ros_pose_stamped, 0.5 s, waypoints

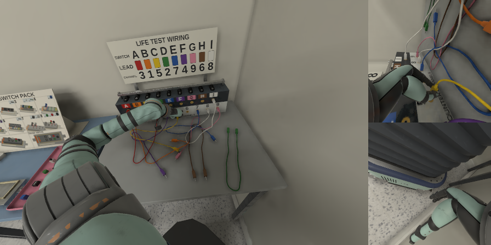R 57 -299 383, -21 -43 -88, 50 72 -47, 81, tips 13 -10 103, 18 89 104, 3 90 105. L 483 462 896, 38 44 -81, -78 63 -2, 2, tips 12 -29 104, 14 -49 106, 5 -38 53. Base. Head 41 37. Camera 138 58 1346, 51 52 -68, 65 -76 -10
right_pose: {position: {x: 0.0569, y: -0.2990, z: 0.3828}, orientation: {x: -0.281, y: -0.928, z: 0.242, w: 0.040}}
right_gripper: {position: 0.0806}
right_thumb: {thumb_x: 0.0126, thumb_y: -0.0104, thumb_z: 0.1033}
right_index: {index_x: 0.0178, index_y: 0.0890, index_z: 0.1043}
right_middle: {middle_x: 0.0034, middle_y: 0.0897, middle_z: 0.1053}
left_pose: {position: {x: 0.4834, y: 0.4618, z: 0.8963}, orientation: {x: -0.412, y: 0.859, z: 0.122, w: 0.280}}
left_gripper: {position: 0.0018}
left_thumb: {thumb_x: 0.0117, thumb_y: -0.0293, thumb_z: 0.1043}
left_index: {index_x: 0.0137, index_y: -0.0491, index_z: 0.1058}
left_middle: {middle_x: 0.0052, middle_y: -0.0383, middle_z: 0.0527}
base: {forward: 0.0000, left: 0.0000, turn_left: 0.000}
head: {pan: 0.712, tilt: 0.640}

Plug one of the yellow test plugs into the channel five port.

right_pose: {position: {x: 0.0568, y: -0.2991, z: 0.3828}, orientation: {x: -0.281, y: -0.928, z: 0.242, w: 0.041}}
right_thumb: {thumb_x: 0.0126, thumb_y: -0.0103, thumb_z: 0.1033}
right_middle: {middle_x: 0.0034, middle_y: 0.0896, middle_z: 0.1053}
left_pose: {position: {x: 0.4833, y: 0.4630, z: 0.8952}, orientation: {x: -0.411, y: 0.859, z: 0.123, w: 0.280}}
left_gripper: {position: 0.0001}
left_thumb: {thumb_x: 0.0147, thumb_y: -0.0381, thumb_z: 0.1023}
left_index: {index_x: 0.0142, index_y: -0.0395, index_z: 0.1024}
left_middle: {middle_x: 0.0052, middle_y: -0.0383, middle_z: 0.0526}
base: {forward: 0.0001, left: 0.0002, turn_left: 0.000}
